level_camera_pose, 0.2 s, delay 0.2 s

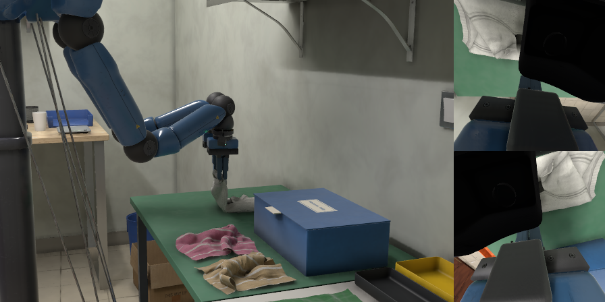R -14 407 1811, -1 100 5, 99 1 16, 7. L -32 407 1917, 0 100 -6, -99 0 -17, 3. Base. Camera 1334, 0 18 98, 100 0 0
R496602703499600505599501516007 L492602729500600494401500483003 B500500500

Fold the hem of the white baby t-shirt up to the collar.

R510601705503600505599496516008 L505601732506600496401505484001
